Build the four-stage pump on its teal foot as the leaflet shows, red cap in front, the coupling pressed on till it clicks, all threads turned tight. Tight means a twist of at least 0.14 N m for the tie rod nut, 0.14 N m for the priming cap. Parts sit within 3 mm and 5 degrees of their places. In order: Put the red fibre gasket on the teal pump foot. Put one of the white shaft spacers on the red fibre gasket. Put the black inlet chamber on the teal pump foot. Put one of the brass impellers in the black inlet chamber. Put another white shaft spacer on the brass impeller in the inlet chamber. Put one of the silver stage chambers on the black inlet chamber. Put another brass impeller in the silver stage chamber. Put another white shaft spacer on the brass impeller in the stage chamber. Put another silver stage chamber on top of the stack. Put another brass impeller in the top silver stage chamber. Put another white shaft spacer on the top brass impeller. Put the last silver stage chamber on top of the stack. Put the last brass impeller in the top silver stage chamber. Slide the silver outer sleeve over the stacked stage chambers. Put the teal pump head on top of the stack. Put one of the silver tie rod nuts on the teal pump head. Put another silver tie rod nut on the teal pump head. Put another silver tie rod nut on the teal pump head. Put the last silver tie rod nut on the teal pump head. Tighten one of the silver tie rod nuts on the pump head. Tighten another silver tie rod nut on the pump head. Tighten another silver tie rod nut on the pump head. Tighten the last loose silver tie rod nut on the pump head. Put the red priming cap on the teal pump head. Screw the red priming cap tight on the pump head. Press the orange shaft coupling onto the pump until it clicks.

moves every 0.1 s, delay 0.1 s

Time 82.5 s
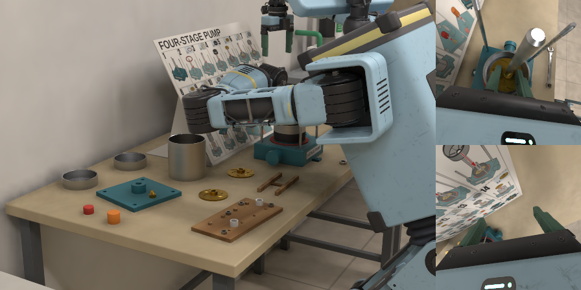C518 R549598815500600500577500564102e617567786 L553634728533574558587500450031e490600633

L482459469
L480454466
L480458463499502500500
L482467461499505500500
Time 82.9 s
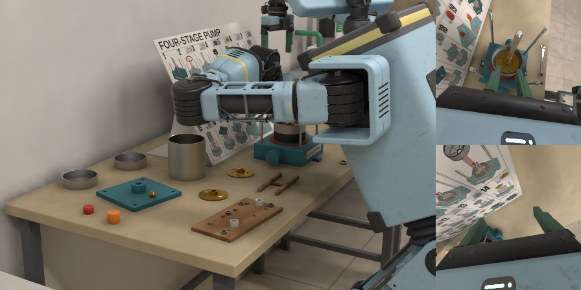C518 R549598815500600500577500564102e617567786 L546617715533574559587500451031e484591620

L484484456500511500500
L487505450500518500500
L489519444500524500500e499521448
L490525440499527500500e503522448
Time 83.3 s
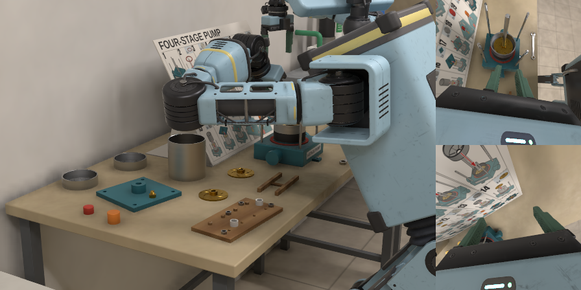C518 R549598815500600500577500564102e617567786 L539610695542574553578501437031e481590601

L490526439499527499500e507521450
L490527439499527499500e510519454
L489527438500528500500e512514457
L488527437500528500500e513509460
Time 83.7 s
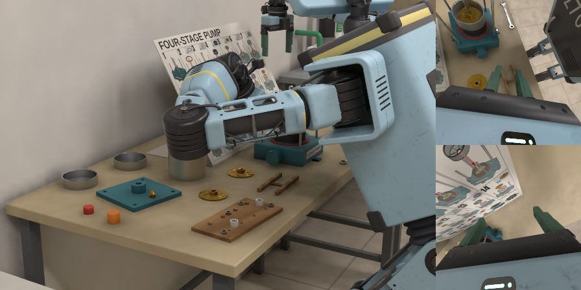C518 R549598815500600500577500564102e617567786 L535621669559574532548500412031e484599579

L487526437499528500500e513506464
L487526437499528500500e514503467
L488526442499526500500
L490526451499522500500
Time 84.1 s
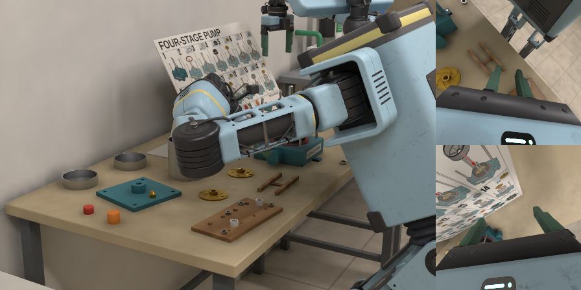C518 R549598815500600500577500564102e617567786 L529632641566574506508501400031e490602561

L492525466499516500500
L496522482499508500500
L499515494500503500500
L499507499500501500500
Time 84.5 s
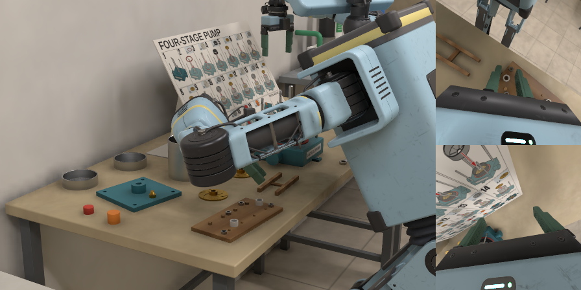C518 R549598815500600500577500564102e617567786 L526642627566574491485501401031e494604554

hold
L500500500
hold
hold
L501505500
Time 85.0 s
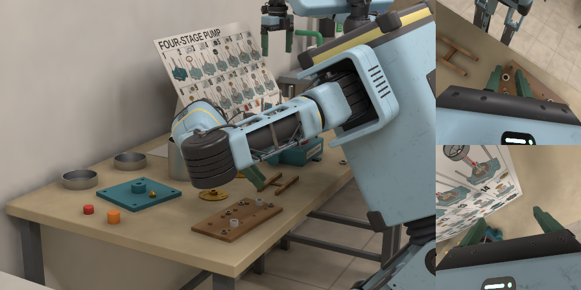C518 R549598815500600500577500564102e617567786 L526644626566574490484500401031e494604554

L501512499
L501520499
L500524499
L500520499
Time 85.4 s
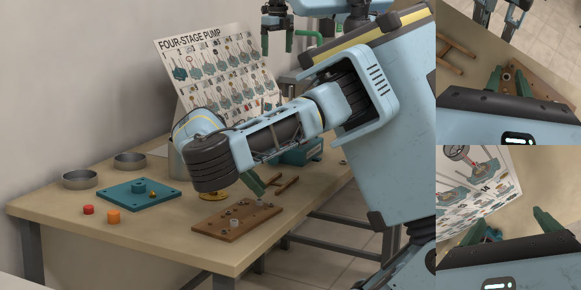C518 R549598815500600500577500564102e617567786 L526651626566574490484500401031e495606554

L500512500500500500470
L500505500
L500502500
hold
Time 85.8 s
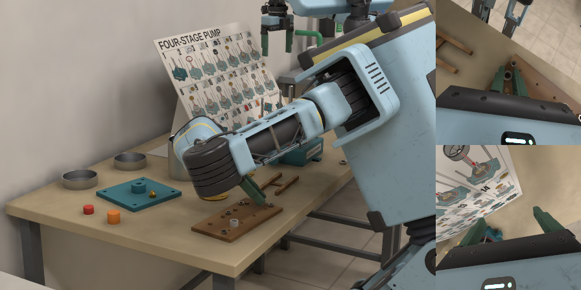C518 R549598815500600500577500564102e617567786 L526655626566574490484500401018e496609554

L500500500
L500493500
L501485504500498500500e497492501
L505477516500494500500
L509472530500490500500
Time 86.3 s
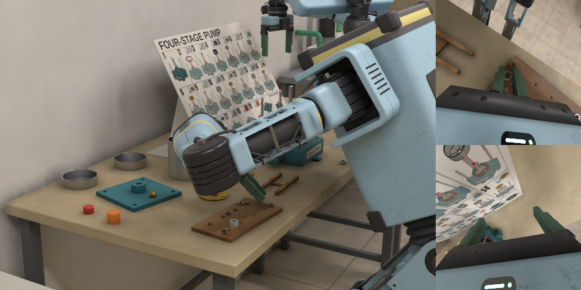C518 R549598815500600500577500564102e617567786 L526652626566574490485500401018e495607555

L512471544500485500500
L514471553500481500500
L516471557500480500500e485499536
L516471558500480500500e485495539
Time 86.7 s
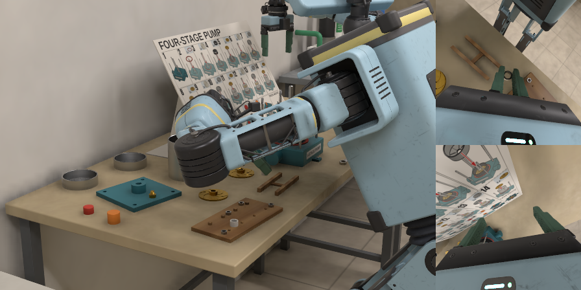C518 R549598815500600500577500564102e617567786 L531640644566575504507500400018e490607565

L515471558501479500500e487493541
L515471559501479500500e488491542
L515470558501479500500e491487546
L514470558501479500500e494483549
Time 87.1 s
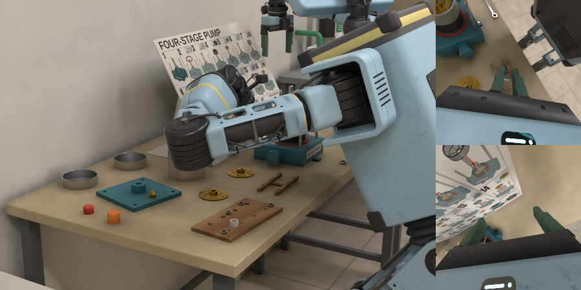C518 R549598815500600500577500564102e617567786 L538627670562575524537500407018e483604584

L514471558501479500500e496480549
L513472558501479500500e500476550
L513471558501480500500e504472551
L513471557501480500500
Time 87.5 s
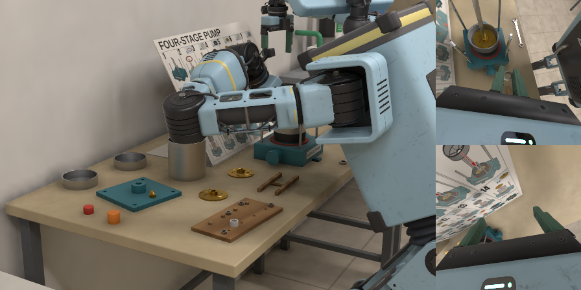C518 R549598815500600500577500564102e617567786 L544615692553575540560500420018e482595606

L512473553501480500500
L510475547501482500500
L507482534500487500500
L504489521500492501500
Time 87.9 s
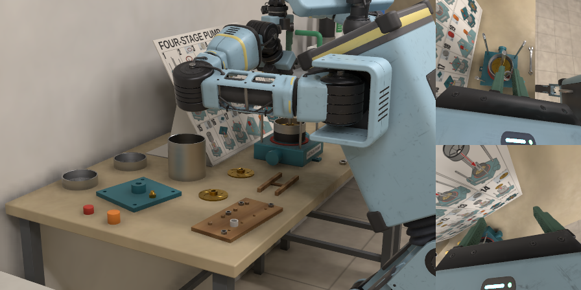C518 R549598815500600500577500564102e617567786 L550602718538574555583499444018e486582627

L501495510
hold
hold
hold
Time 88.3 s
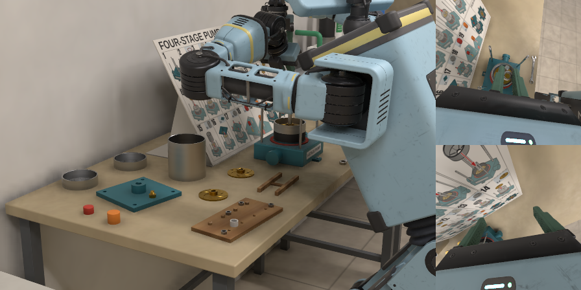C518 R549598815500600500577500564102e617567786 L551599723534574558586500450018e489579632

hold
L502503506
L505506511
L507510513
L506512512501499500500
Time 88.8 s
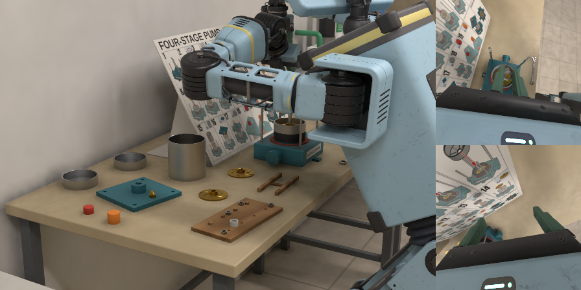C518 R549598815500600500577500564102e617567786 L552600726534575557586500449018e490579634

L504513507
L501515502
L499525500
L500533501
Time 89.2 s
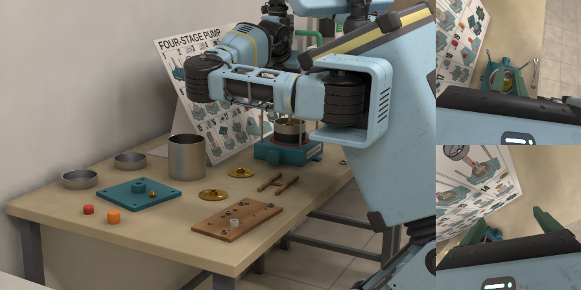C518 R549598814500600500577500564102e617567786 L554606729534574558587500450018e491582636

L500541501e499521497
L499546500e500523497
L499541500e500522496
L500530500
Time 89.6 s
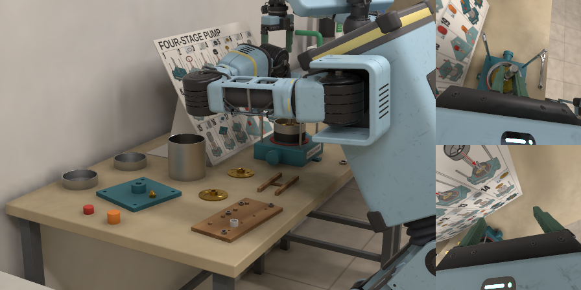C518 R549598814500600500577500564102e617567786 L554623729533574558587500450018e490592635

L500518500
L500511500
L500505500
hold
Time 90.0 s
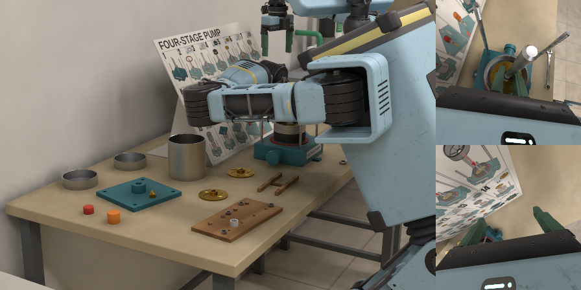C518 R549598815500600500577500564102e617567786 L554632729534574559587500450018e491597634

hold
L500503500499501500510
hold
hold
hold
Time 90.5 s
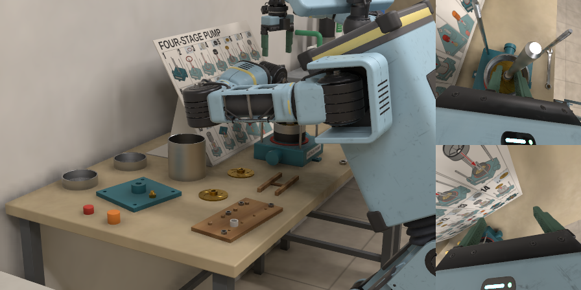C518 R549598815500600500577500564102e617567786 L554633729534574558586500450028e491598634

L499496498
L496491493
L491481485
L486469477
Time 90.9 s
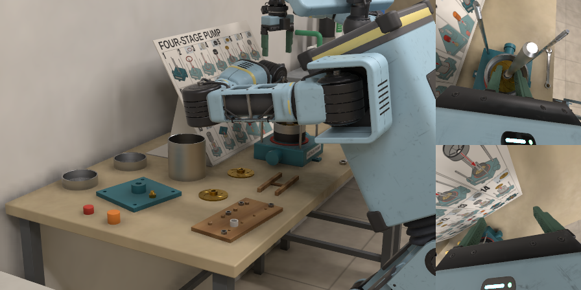C518 R549598815500600500577500564102e617567786 L553631728534574558586500449028e490597633

L482461470
L480456466
L476460467500498500540
L471470470499496500540e490482462
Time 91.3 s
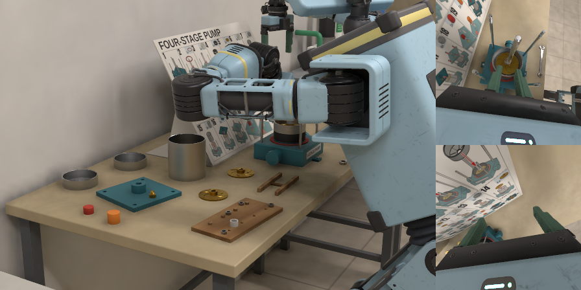C518 R549598815500600500577500564102e617567786 L546615715534574558586500450028e484588621

L461485475498493500540e493489463
L450501481498489501540e494500460
L443513484498486501540e497506463
L439517485498485500534e499507464
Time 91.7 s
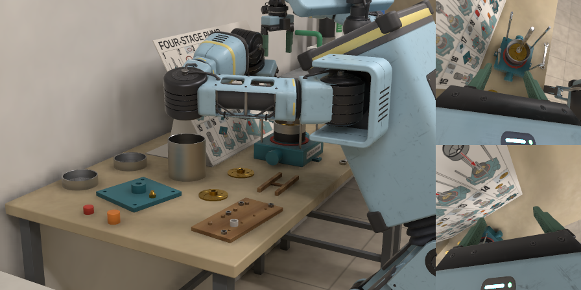C518 R549598815500600500577500564102e617567786 L529608704526575561592500460076e481584603

L438517484497485500500
L438516484497484501500
L438517484497484501500
L438517484498485501500
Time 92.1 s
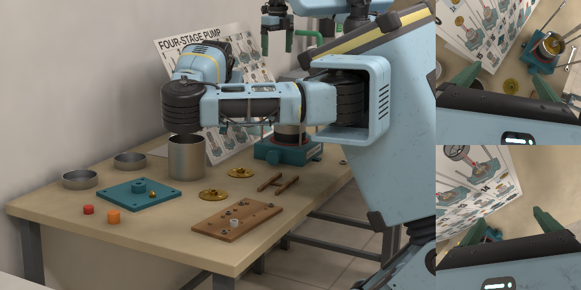C518 R549598815500600500577500564102e617567786 L505614698514577562598499479110e481587588

L439517483498484501500
L439516483497484500500
L439516483497484500500e502501490
L439517483498484500500e501500494
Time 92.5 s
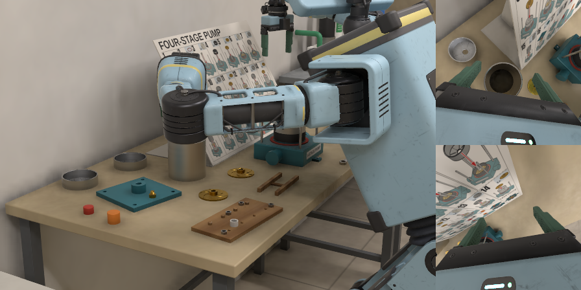C518 R549598815500600500577500564102e617567786 L474622690497580560600499506110e482590580

L438516483498484500500
L439516483498485500500
L439516483498485500500
L439516483498484500500
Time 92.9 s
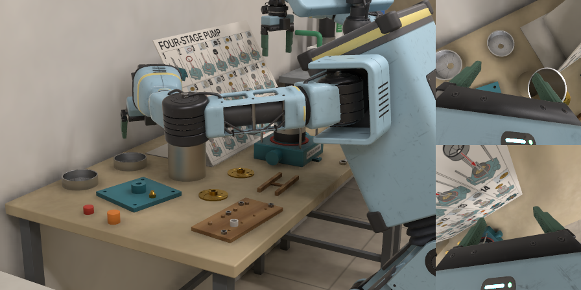C518 R549598815500600500577500564102e617567786 L447629682484582555596499529110e482591579

L440515483498484500500
L440516483498484500500
L445517485498485500500
L454517488498488499500
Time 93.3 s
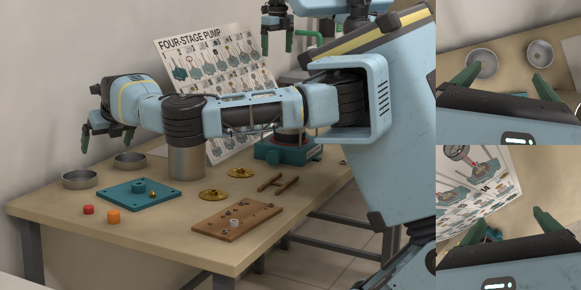C518 R549598815500600500577500564102e617567786 L420637674472584547586499552110e481593586

L468517492499492500500
L485517497499496501500
L495513500
hold
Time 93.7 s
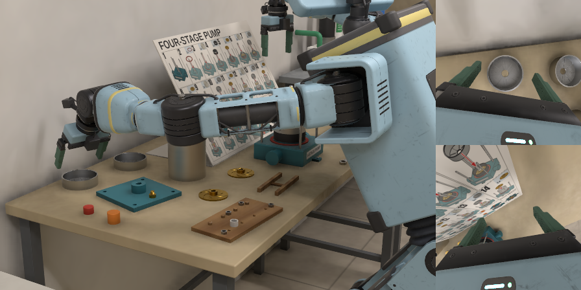C518 R549598815500600500577500564102e617567786 L406644670468585542578499562110e481596595

hold
hold
L500500500
hold
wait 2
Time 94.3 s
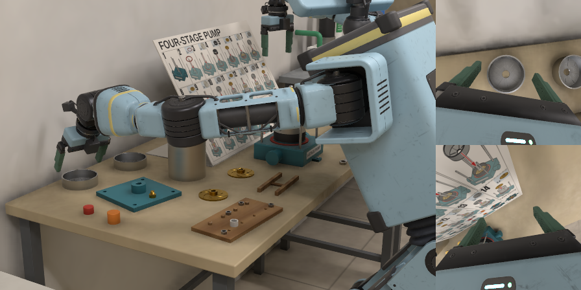C518 R549598815500600500577500564102e617567786 L405646670467585541578500562110e481597596

L501505500
L501512500
L500519500
L500522500
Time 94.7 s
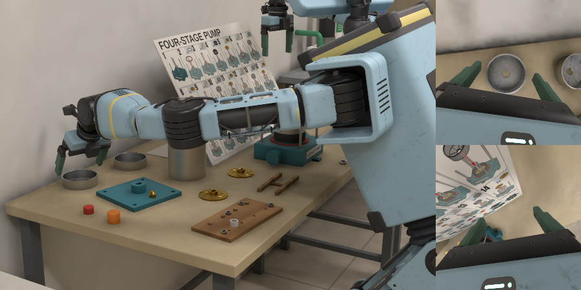C518 R549598815500600500577500564102e617567786 L405650670467585542578500562110e481598596

L500518500
L501511501500500500460
L501506500500499500460
L500502500500499500460
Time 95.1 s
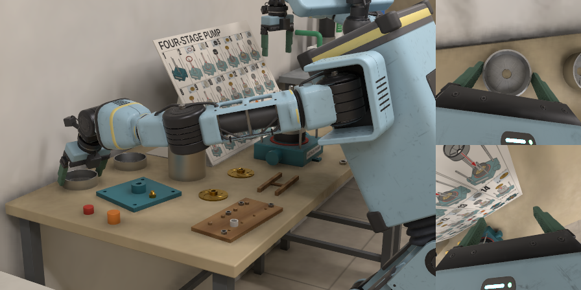C518 R549598815500600500577500564102e617567786 L405656670467585541578500563096e482601597

L500501500500500500490
L500500500500500500490
L500494500500500500490
L503485501500501500500
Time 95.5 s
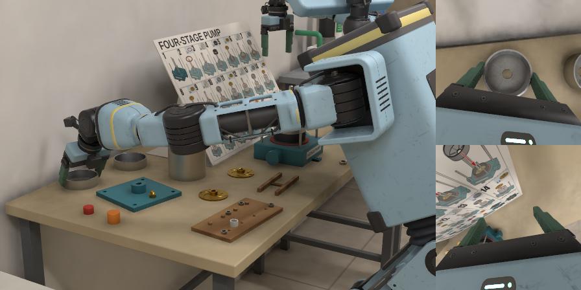C518 R549598815500600500577500564102e617567786 L406656670467585541578500563096e482601597

L513473506501504500500
L526466511501506500500
L537464516500509500500e499481481
L546465519500511500500
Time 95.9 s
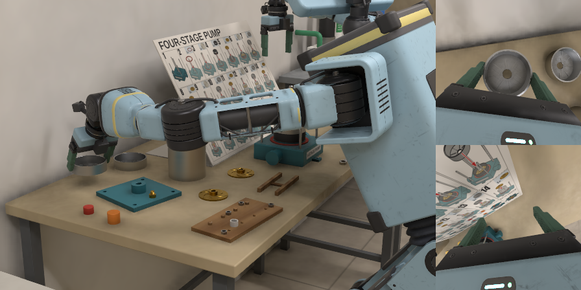C518 R549598815500600500577500564102e617567786 L413645673470585544582500558096e481598592

L550465521500512500500
L551465521500513499500
L552466521500513499500
L553468522501512500500
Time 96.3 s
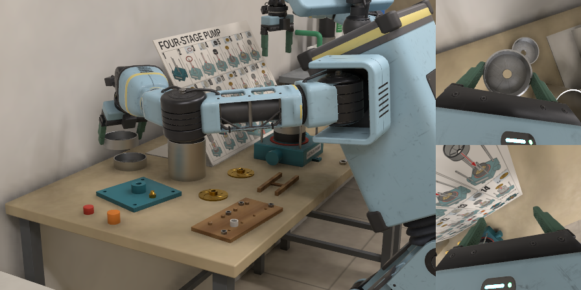C518 R549598815500600500577500564102e617567786 L435630682478585548591500541096e481591586

L554470523501512500500
L554472522500513499500
L555473523500513500500
L556475523500512500500e499487515
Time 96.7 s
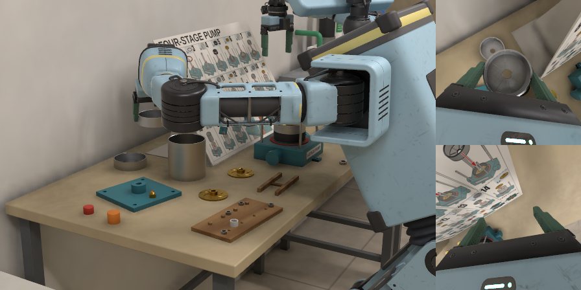C518 R549598815500600500577500564102e617567786 L456619690486585551597500526096e481586588

L557477523501512500500e499487518
Re500498500 L557479523501512500500e500488521
L557480523500512499500e501489524
L557479523500513499500e502488528
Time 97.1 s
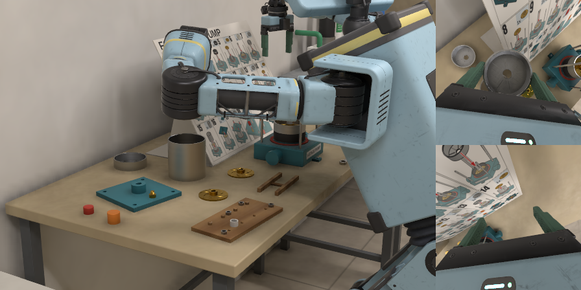C518 R549598815500600500577500564102e617567786 L481610701496585553600500508096e480581596

L557483522500513500500e504488532
L557481522501512500500
L557480522501512500500
L557482522500512500500
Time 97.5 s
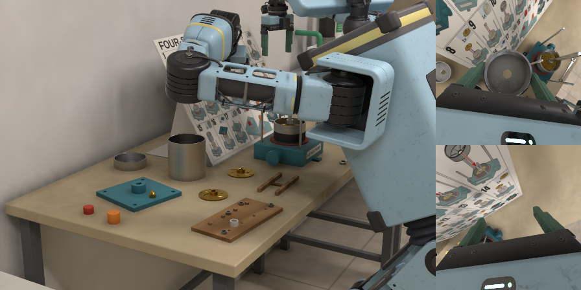C518 R549598815500600500577500564102e617566786 L509601712508585553599500486096e482575610

L557481522500512500500
L556481522500512500500
L555481521501511500500
L553484520501511500500
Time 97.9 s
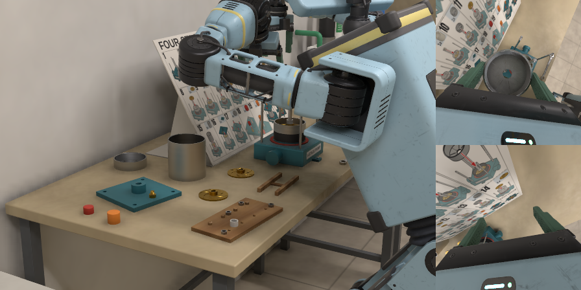C518 R549598815500600500577500564102e617567786 L535593722517585550595500468096e488569627

L545497517500512500500
L535509513500512499500
L519516507501509499500
L506515502501505500500
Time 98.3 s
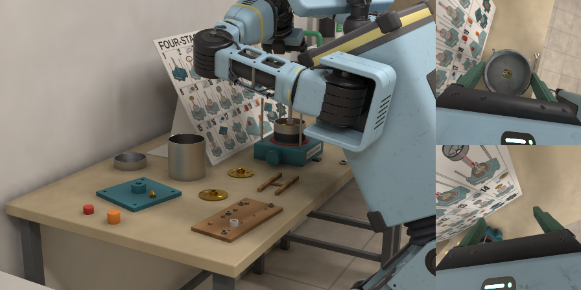C518 R549598815500600500577500564102e617567786 L553593729526585546588499452096e496568641

L501509499
hold
hold
hold
hold
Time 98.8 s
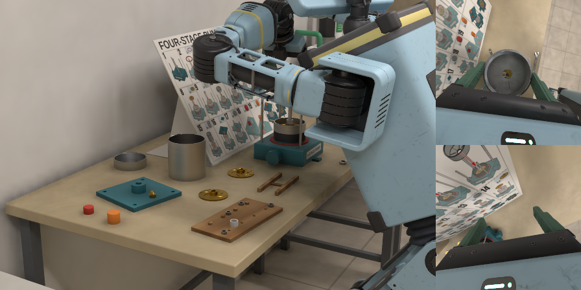C518 R549598815500600500577500564102e617567786 L554597729527585546587500450096e496571642

L500506498e498500497
L501515497
L501530498
L501543499
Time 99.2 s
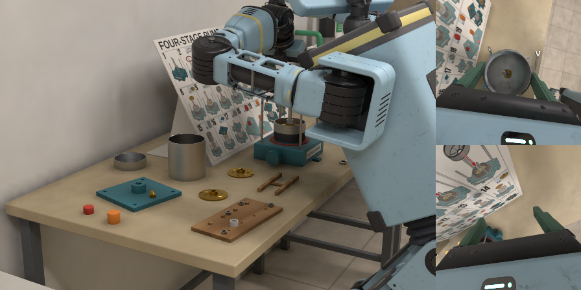C518 R549598815500600500577500564102e617567786 L554602728526584546587500450096e495572642

L501548499
L500545499
L500534499
L500520499
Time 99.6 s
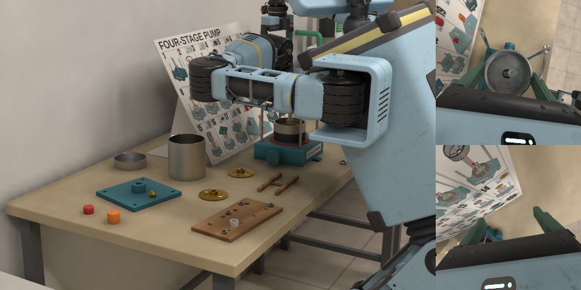C518 R549598815500600500577500564102e617567786 L554622728527585546587500450096e494583641

L500508500
L500502500
hold
hold
hold
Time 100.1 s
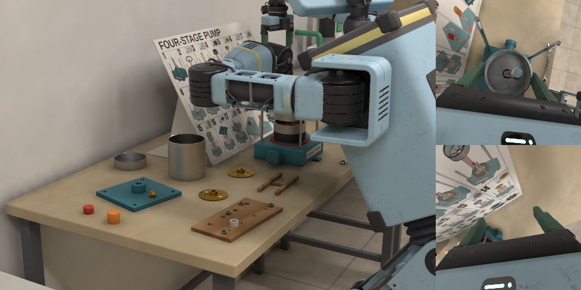C518 R549598815500600500577500564102e617567786 L554626728527585546587500450096e493586641

L500501500
L500504500499501500500
L500506500
L500505500500500500500
L500504500
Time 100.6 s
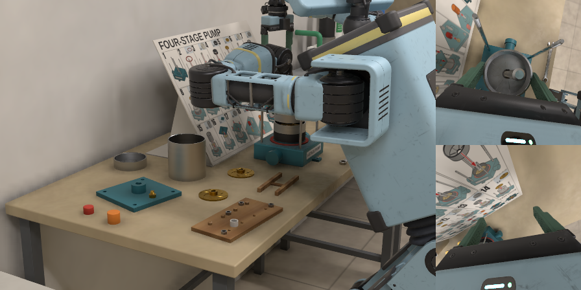C518 R549598815500600500577500564102e617567786 L554628728527585545586500450096e494587641

L500504499
hold
L500500500
hold
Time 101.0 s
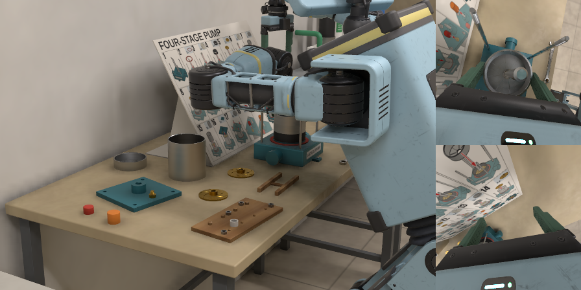C518 R549598815500600500577500564102e617567786 L554630728527585546586500450096e494588641

hold
L500501500500500500510
L500501500500500500507
hold
L500500500
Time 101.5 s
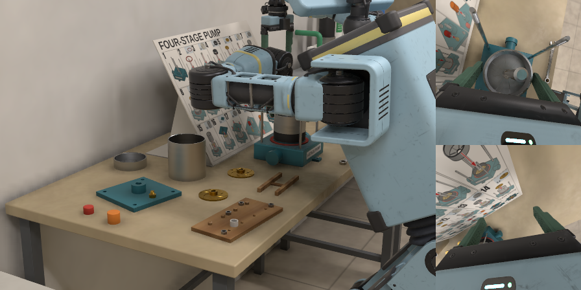C518 R549598815500600500577500564102e617567786 L554630728526585546587500450105e494588641

L500496500
L500489500
L500477500
L500464500
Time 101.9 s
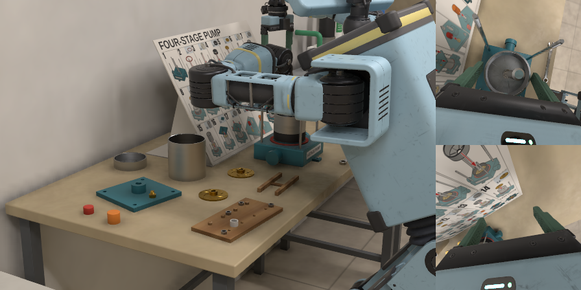C518 R549598815500600500577500564102e617567786 L554626728527585546587500450103e494587641

L498458499500500500460e501474500
L495461496500499499460e499477496
L487473488501499499460e492487485
L477491477502498499460
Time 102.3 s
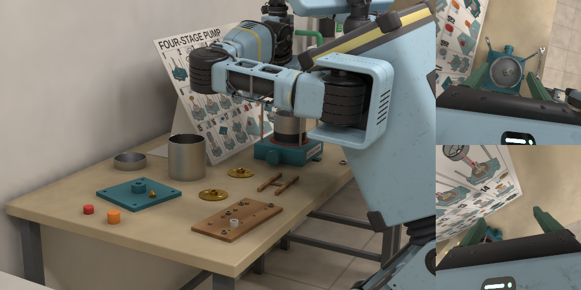C518 R549598815500600500577500564102e617567786 L552610727527585546587500451075e494578640

L468505468503497498465
L462511462503496498500
L459512459503496498500
L459512458503496498500
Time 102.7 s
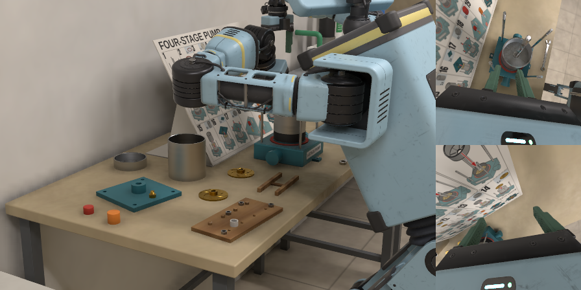C518 R549598815500600500577500564102e617567786 L537611712526582551589500455033e485581622

L460514459503495498500
L461517461503495499500e497515439
L468528468503496499500e502518447
L479543479503496498500e505526460
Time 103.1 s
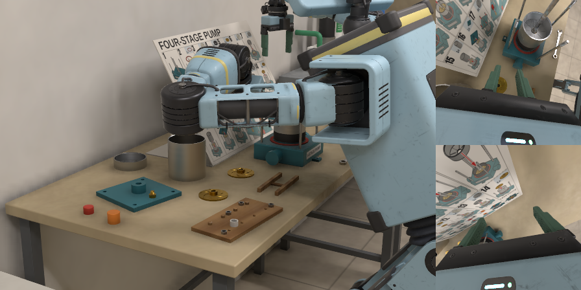C518 R549598815500600500577500564102e617567786 L520618694524578558592500462033e481589594

L490551489503496498500e507529474
L496550497503496499500e507528486
L499541500e505522493
L500529500501499500500
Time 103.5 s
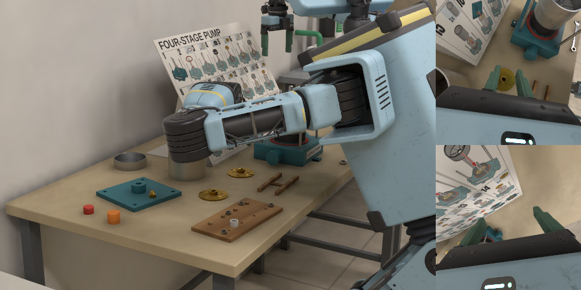C518 R549598815500600500577500564102e617566786 L516640690522575562594499467033e483601581

L500515500
hold
L500501500
hold
